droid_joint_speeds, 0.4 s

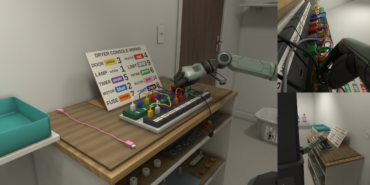R joints 62 16 85 29 -40 -71, 467 -585 920, 15 -65 -75, 93 -16 33, 0, tips 10 48 145, 22 75 151, 9 54 76, -13 51 68. Torso joints 697. Base. Camera 1408 -30 1267, -72 -62 -32, -65 76 0

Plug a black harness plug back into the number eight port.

[-0.01, -0.02, 0.13, -0.07, -0.07, 0.01, 0.91, -0.003, -0.090, 0.030, -0.014, 0.082, 0.032, -0.001, -0.003, 0.029, 0.000, -0.007, 0.027, 0.001, 0.000, 0.000, 0.000]
